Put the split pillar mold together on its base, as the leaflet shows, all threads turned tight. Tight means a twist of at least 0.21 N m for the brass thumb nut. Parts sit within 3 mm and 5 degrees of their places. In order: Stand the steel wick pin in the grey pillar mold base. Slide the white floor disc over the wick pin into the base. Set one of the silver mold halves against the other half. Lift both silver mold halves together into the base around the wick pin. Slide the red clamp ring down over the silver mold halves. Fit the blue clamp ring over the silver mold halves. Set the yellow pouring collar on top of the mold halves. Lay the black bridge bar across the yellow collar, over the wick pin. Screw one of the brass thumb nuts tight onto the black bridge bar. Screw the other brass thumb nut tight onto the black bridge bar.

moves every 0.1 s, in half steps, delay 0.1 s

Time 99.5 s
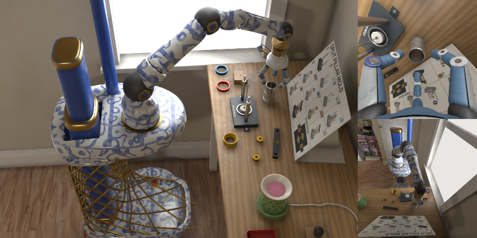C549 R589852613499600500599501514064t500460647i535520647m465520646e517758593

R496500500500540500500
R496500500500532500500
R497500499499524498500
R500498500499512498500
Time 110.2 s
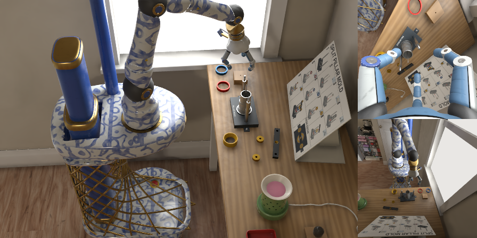C549 R550824614522597511592476531076t500454647i540523646m460523647e472726574

R454556594497452495500
R458572585496456500500
R469590563496466502500
R479600541498478501500
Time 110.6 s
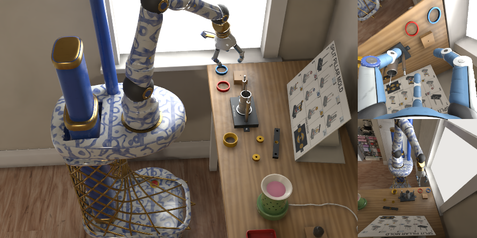C549 R542835630520597515579475556076t500454647i540523646m460523647e475727580

R488596520500488500500
R495582507
R497564499
R499544498
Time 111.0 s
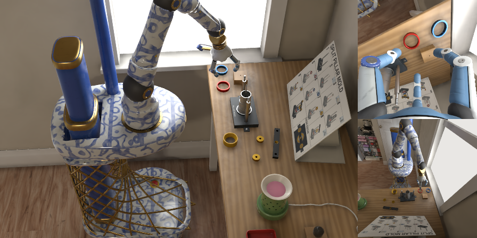C549 R540854634519597515574475562076t500454647i540523646m460523647e484733589

R500522500
R500506500
hold
hold
R501510502495498507500
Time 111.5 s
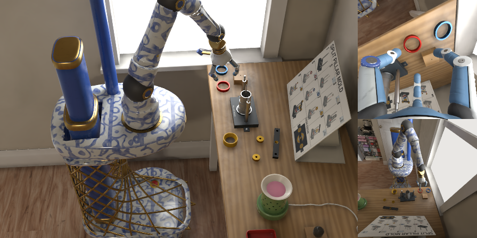C549 R540859634519597516574475562076t500454647i540523646m460523647e487735592

R504520503487498514500
R505532504483500519500e530534538
R505544504482500521500e539544545
R505554504486500519500e542548543
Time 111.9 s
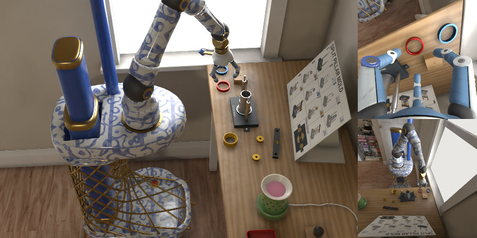C549 R540863635511599508576486564076t500454647i540523646m460523647e492739596

R504558503490500515500
R501552502493500508500
R500544500t500503500i498499500m503499500
R499534498t500505500i496498500m504498500
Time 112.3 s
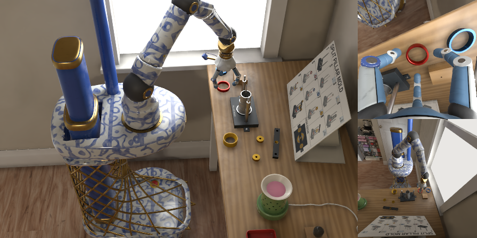C549 R541875635499600499576501565076t500454647i540523646m460523647e500750605

R500522500t500505500m504498500
R500510500t500503499i496498499m504498499
Rt500510498i488493498m512493498
Rt500502500i498499500m502499500
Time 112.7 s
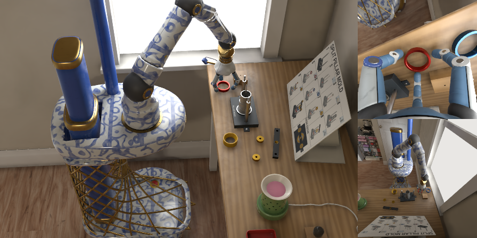C549 R541880635500600499576501565066t500459647i535521646m465520646e502752606

Rt500499501i501501501m498501501
Rt500501500i499499500m501499500
Rt500507499i492495499m508495499
Rt500511497i486492496m514492496
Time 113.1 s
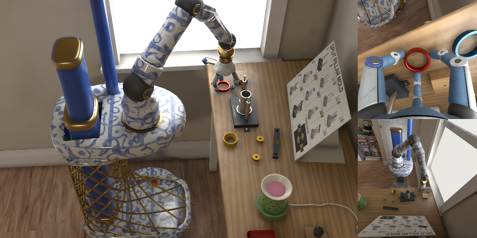C549 R541880635500600500576501565061t500461647i533519646m467519647e502752606

Rt500501500i500500501m501500500
Rt500504499i495497499m505497499
Rt500508498i490494497m510494497
Rt500511497i486492495m514492495
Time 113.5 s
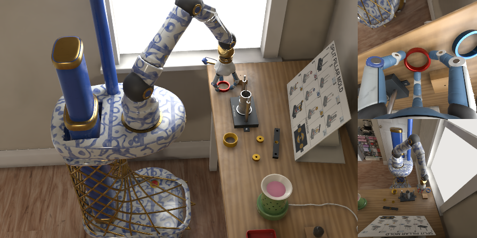C549 R541880635500600500576500565055t500464646i531518646m470517646e502752606

hold
Rm513493496
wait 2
R500480500502500499500
R500458500
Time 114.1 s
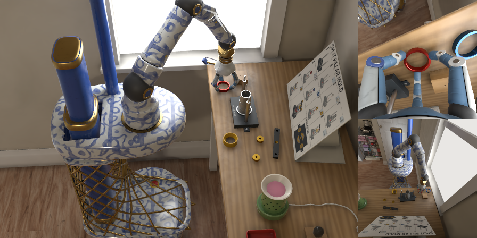C549 R541880635500600500576501565053t500465646i530517646m471517646e502752606

R499434498503500496500
R499418498503500496500
R500396500504498495500
R499384498504498495500
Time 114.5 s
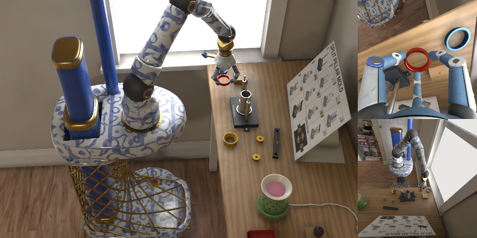C549 R541867635502600502576497565053t500465646i530517646m471517646e496744601

R502380492503498494500
R507380484504496491500
R516390464506490485500
R526402440507484480500
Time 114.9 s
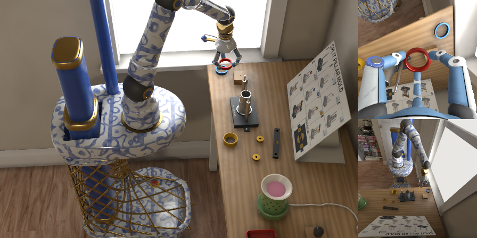C549 R542839633508599506574490567053t500465646i530517646m471517646e481731586

R538430415505478479500
R548458400500474484500
R555480392493470495500
R555498392486470508500
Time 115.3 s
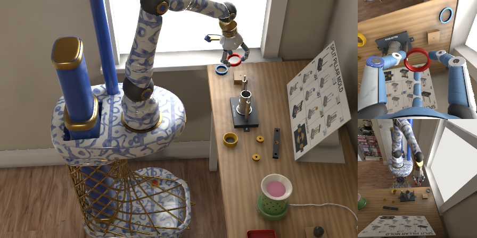C549 R551826615520597511559479578053t500465646i530517646m471517646e475726574

R548534409483474519500
R538566429483480523500
R523580460487488518500
R507576484492496511500
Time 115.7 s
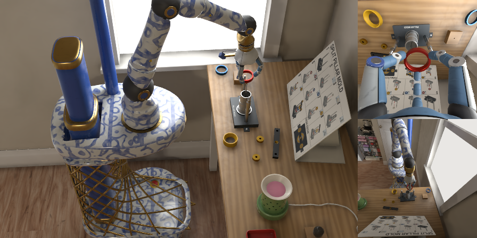C549 R559833598507600504547493588053t500465646i530517646m471517646e486730576

R501562497495500507500
R500546500498500505500e527518520
R500524500e512510514
Re503504505
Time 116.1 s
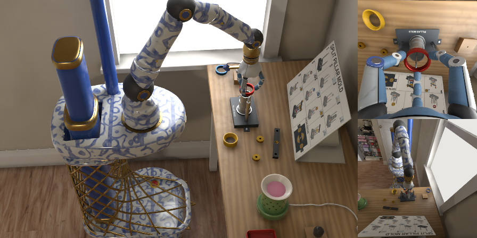C549 R560847596500600500546500589053t500465646i530517646m471517646e496736581

hold
hold
R498504501
R497510499
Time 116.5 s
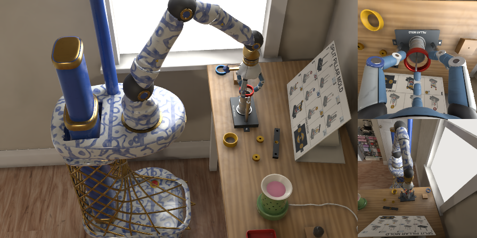C549 R560847596500600500546500589053t500465646i530517646m471517646e496736581

R497516499
R500522500
R500528500
R500530500
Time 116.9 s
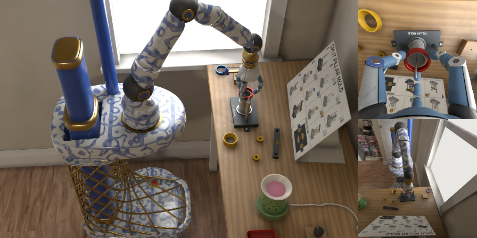C549 R560852596500600500546500589053t500465646i530517646m471517646e499738581

R500530500
R500532500
R500526500
R499518498
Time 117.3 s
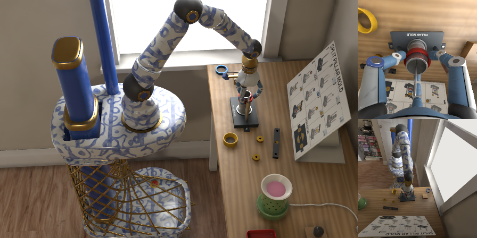C549 R560858596500600500546500589053t500465646i530517646m471517646e501740582

R500512500
R500510500
R500508500
hold
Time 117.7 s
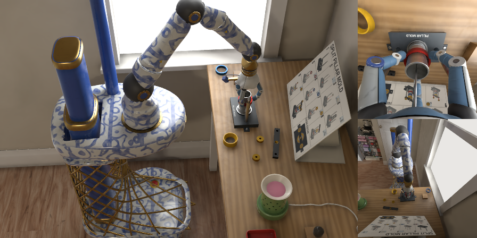C549 R560861596500600500546500589053t500465646i530517646m471517646e503741583

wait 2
Rt500505499i494496498m507497498
Rt500501500i499500500m501500500
R500500500t500499500i501500500m499500500
Rt500498500i501501500m499501500
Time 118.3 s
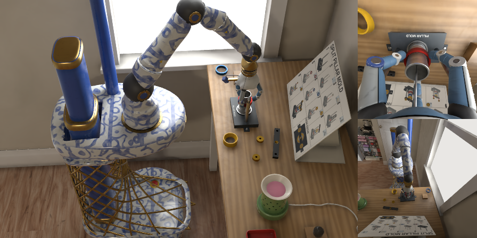C549 R560861596500600500546500589055t500464646i531518646m470518646e503741583

Rt500498500i501501500m498501500
Rt500498500i501501500
Ri501501500m498501500
Ri502501500m498501500
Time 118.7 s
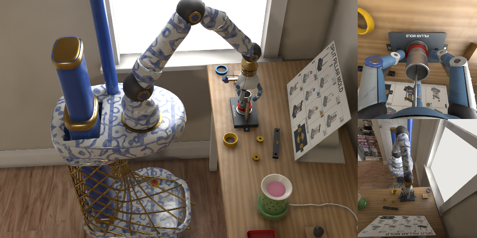C549 R560861596500600500546500589059t500461646i532519646m468518646e503741583

Rm498501500
R500502500
Rt500499500
hold
hold
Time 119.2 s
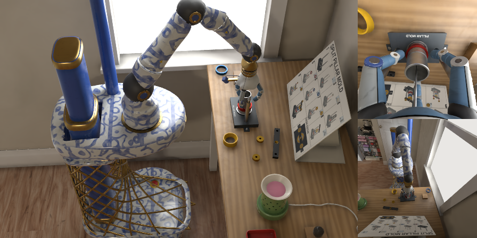C549 R560861596500600500546500589063t500460646i534520646m466520646e503741583

R498480501499500498500t500495500i504502500m495503500
R498458501
R497434499500500496500
R501418497502500495500
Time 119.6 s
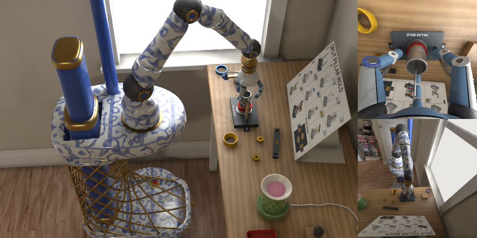C549 R560856596501600500546499589071t500456646i537521646m462522646e501739582

R499400498502500495500
R497388504502500492500
R492394527505496488500
R483412553507492484500
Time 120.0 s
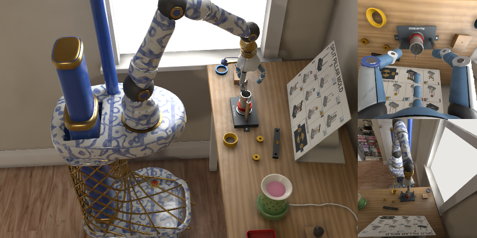C549 R559832598509600503545493589072t500455646i538522646m461522646e485730576

R473454583511490483500
R467496602513486482500
R465520615514484483500
R464528616511484487500
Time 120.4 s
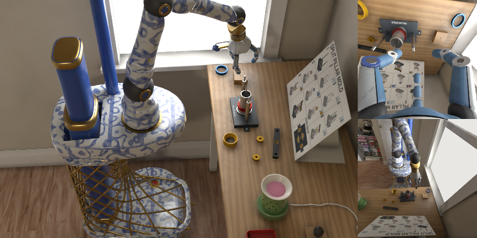C549 R554827615520597511536482592072t500455646i538522646m461522646e478727576

R464532613507486492500
R466534612504486495500
R467536614501484502500
R467542610499484507500
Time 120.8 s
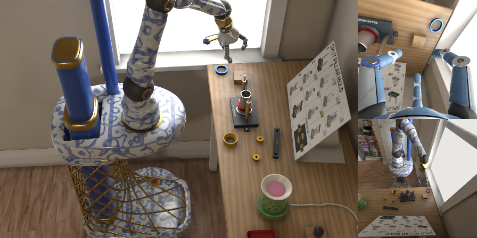C549 R546833640523596517525477594072t500455646i538522646m461522646e479729583

R473558595499488507500
R477574579499490507500e533540568
R485580552500492504500
R493576529
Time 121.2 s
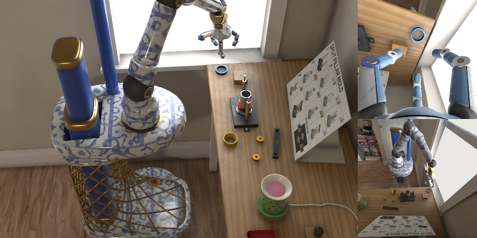C549 R540846659516597517518480596072t500455646i538522646m461522646e486737597

R499562510
R499542503
R499522498
hold
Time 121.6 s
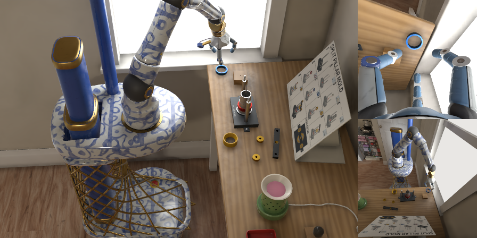C549 R540858661516597518517480596072t500455646i538522646m461522646e490743604

hold
hold
R501510502494498506500
R502520504486498512500
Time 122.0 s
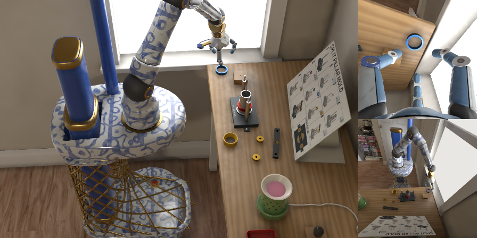C549 R540859661516597518517480596072t500455646i538522646m461522646e491743604

R503534505480500518500
R503544505480500518500
R503554505484500516500
R502556504488500511500
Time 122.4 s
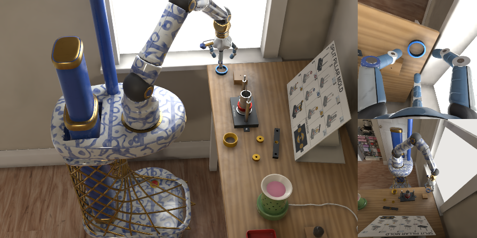C549 R540867662504600504518495598072t500455646i538522646m461522646e496751610

R501552502494500506500
R500544500t500503500i498499500m502499500
R499532498500500500500t500505500i496498500m504498500
R500522500
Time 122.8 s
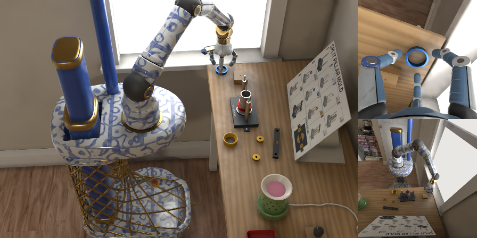C549 R540877662500600500518500598071t500457646i537521646m462522646e501760615

R500512500t500504500m504498500
Rt500505499i494496499m507496499
Rt500501500i499499500m501499500
Rt500504499i495497499m504497499
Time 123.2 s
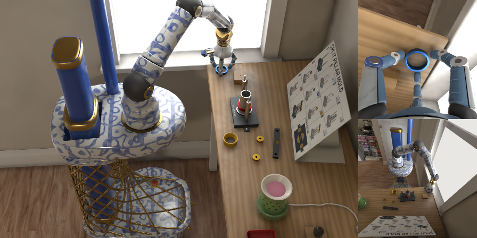C549 R540879662500600500518500598058t500463646i532518646m468519646e502761616

Rt500501501i499500501m501499501
Rt500504501i497498501m503498501
Rt500503501i497498501m503499501
Rt500505500i496498500m504498500
Rt500501500i499500500m501500500
Rt500505498i494496498m506496498
Rt500509497i489493496m511493496
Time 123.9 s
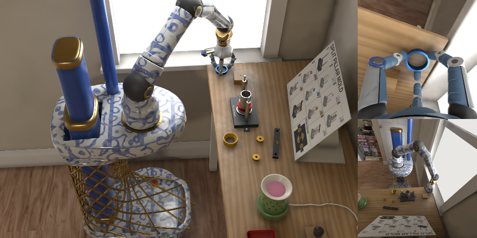C549 R540879662500600500518500598052t500466647i529517647m470517647e502761616

Rt500512496i485491494m515491494
hold
Rm514492495
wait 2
R500478500502500499500
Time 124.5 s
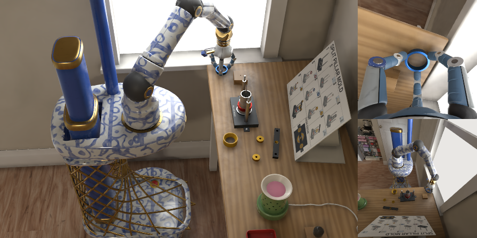C549 R540879662500600500518500598049t500467646i528516646m472516646e502761616

R500454500
R499430498503500496500
R499412498504500495500
R500394496506500494500
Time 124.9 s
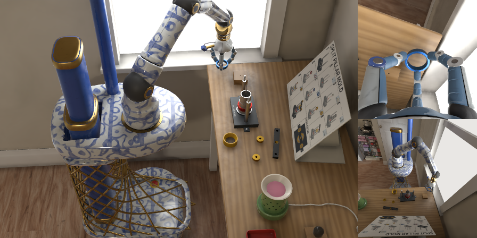C549 R540868662502600502518498598049t500467646i528516646m472516646e499756613

R503380489508500493500
R507378471509504491500
R512384452511506487500
R520406425512510484500
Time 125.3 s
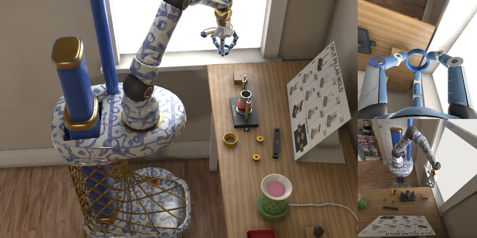C549 R542841657510599510520489597049t500467646i528516646m472516646e488738598

R528432402512514484500
R533454386510516485500
R534468379508516489500
R535476380501516497500
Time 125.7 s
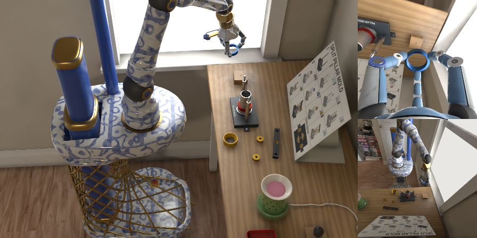C549 R548830637521597516527479594049t500467646i528516646m472516646e481730585

R536478379496516505500
R536482379491516512500
R538492379487516518500
R536524396485514522500m513492496e546516509
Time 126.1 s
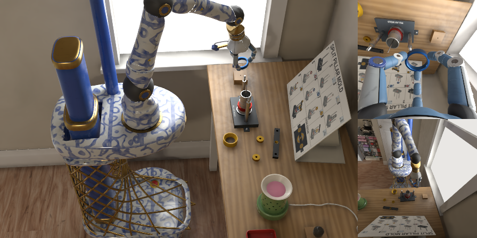C549 R555826612518598511538483591049t500467646i528516646m472516646e478727575

R531558415486512524500i487491496
R517578452488508520500
R508580477493504513500
R502568495495500507500
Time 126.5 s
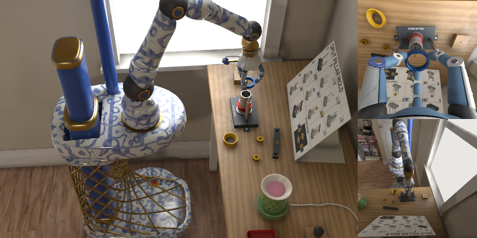C549 R560838596503600502546497588049t500467646i528516646m472516646e490732578

R500546500497500504500
R499522503499500503500
R498508501
hold
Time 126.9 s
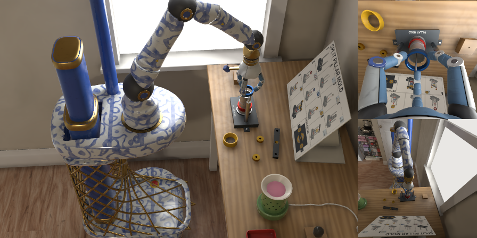C549 R560847596500600500546500589049t500467646i528516647m472516646e496736580

hold
hold
R500502500
R500504500
R499506498
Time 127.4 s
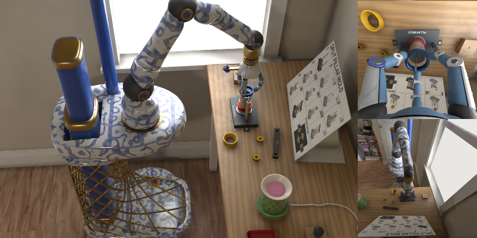C549 R560847596500600500546500589049t500467646i528516647m472516646e497736580

R497506499
R497508499502500499500
R498508501
R500510500
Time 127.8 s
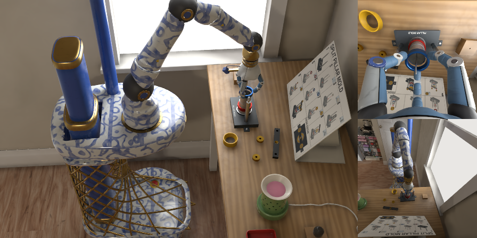C549 R560849596500600501546499589049t500467646i528516647m472516646e497736580

R500510500
R500510500
R500510500
R500510500
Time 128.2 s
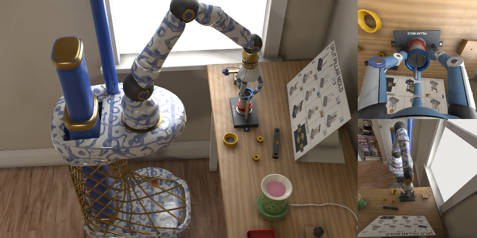C549 R560851596500600501546499589049t500467646i528516647m472516646e498737581

R500510500
R500510500
R500510500
R500510500
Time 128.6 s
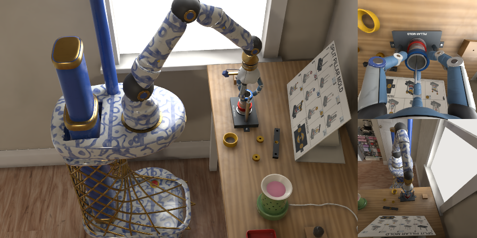C549 R560854596500600501546499589049t500467646i528516647m472516646e499738581

R500510500
R500510500
R500510500
R500510500
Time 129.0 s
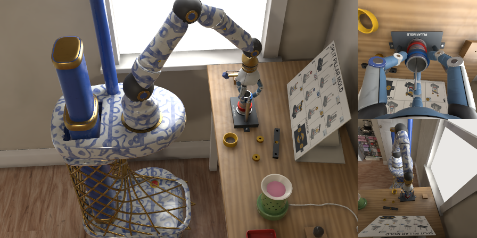C549 R560856596500600501546499589049t500467646i528516647m472516646e500739582

R500510500
R500510500
R500510500
R500510500
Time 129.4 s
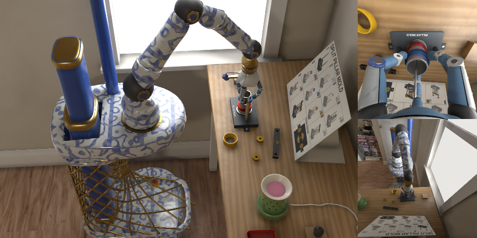C549 R560858596500600501546499589049t500467646i528516647m472516646e502740582

R500510500
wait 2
R500500500t500508498i490493496m509493497
R500498500t500503499i496498499m503498499
Rt500499500i501500500m499500500
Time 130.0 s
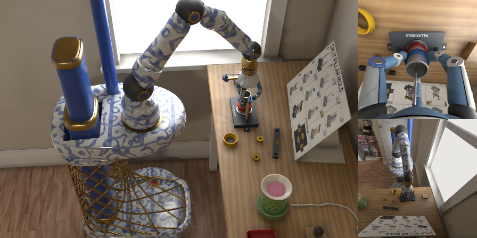C549 R560859596500600501546499589050t500467646i528516646m471516646e503740582

Rt500499500i501501500m499501500
Rt500498500i502501500m499501500
Rt500498500i502501500m498501500
Rt500496500i504502500m496502500
R500494500m497502500
